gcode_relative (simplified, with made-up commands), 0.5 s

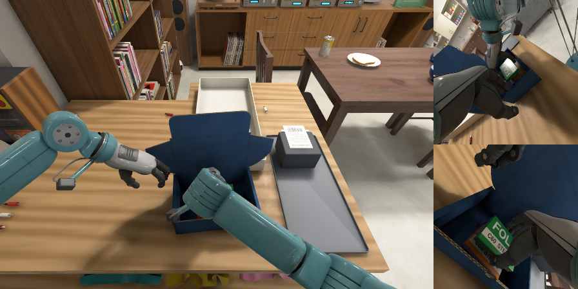R 449 4 69, 3 -21 -98, 99 12 0, 67, tips 15 6 124, 21 88 125, 4 88 126. L 447 176 137, 9 1 -100, -13 99 0, 45, tips 15 -17 125, 21 -78 126, 4 -77 125. Base. Head 0 46. Camera 138 0 598, 70 0 -72, 0 -100 0

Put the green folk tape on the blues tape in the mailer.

T1 G91 G1 X4.7 Y-106.1 Z56.6 A22.1 B-11.7 C17.2 S81.0
T1 M100 (thumb) 0.2 -7.0 0.0
T1 M100 (index) 0.1 6.6 0.0
T1 M100 (middle) -0.1 6.8 0.2
T2 G91 G1 X7.2 Y-53.2 Z-46.9 A-0.7 B5.0 C4.0 S24.8
T2 M100 (thumb) 0.7 -7.5 -2.3
T2 M100 (index) 0.0 6.9 -1.2
T2 M100 (middle) 0.0 2.7 -1.1
